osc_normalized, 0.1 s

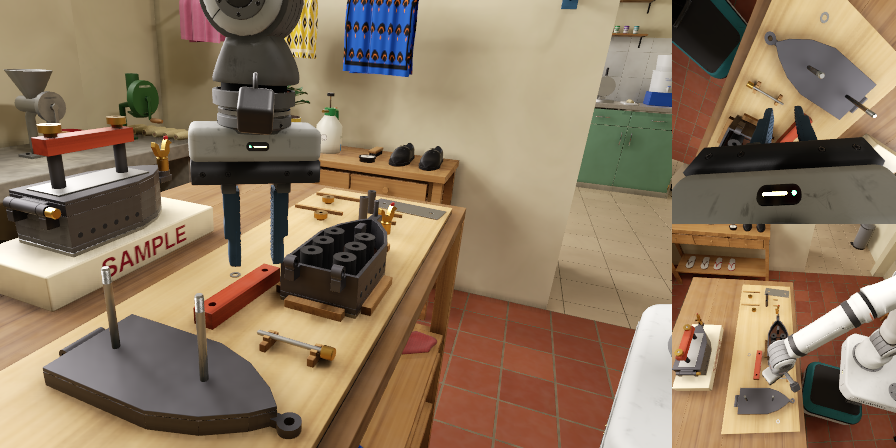R 481 255 960, 1 -1 -100, 59 81 0, 29. Camera 175 529 1139, 57 -75 -34, -78 -62 5

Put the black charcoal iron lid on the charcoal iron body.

[-0.005, 0.047, 0.010, -0.002, -0.003, -0.110, 0.47]
